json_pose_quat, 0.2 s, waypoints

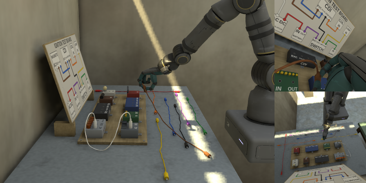R 482 -211 149, 26 -4 -97, 78 -58 23, 3, tips 14 28 90, 15 49 92, 6 38 53. Base. Camera 500 1036 470, 1 -97 -26, -100 -1 1
{"arm": {"position": [0.482, -0.211, 0.149], "rotation": [0.076, 0.883, 0.451, 0.107], "gripper": 0.003, "thumb": [0.014, 0.028, 0.090], "index": [0.015, 0.049, 0.092], "middle": [0.006, 0.038, 0.053]}, "base": [0.000, 0.000, 0.000]}

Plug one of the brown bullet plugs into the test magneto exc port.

{"arm": {"position": [0.533, -0.174, 0.148], "rotation": [0.019, 0.901, 0.386, 0.195], "gripper": 0.000, "thumb": [0.016, 0.043, 0.082], "index": [0.018, 0.035, 0.083]}}
